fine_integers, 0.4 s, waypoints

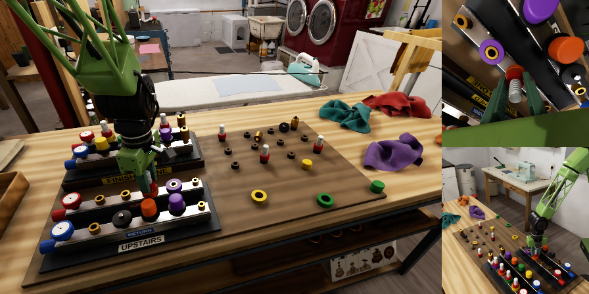R 605 175 942, -1 1 -100, -99 -15 0, 29. Base. Camera 272 -137 1367, 76 27 -59, 33 -94 0
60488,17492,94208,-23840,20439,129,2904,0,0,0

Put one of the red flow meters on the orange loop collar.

60574,17570,94118,-15950,27069,71,1873,-5,4,1
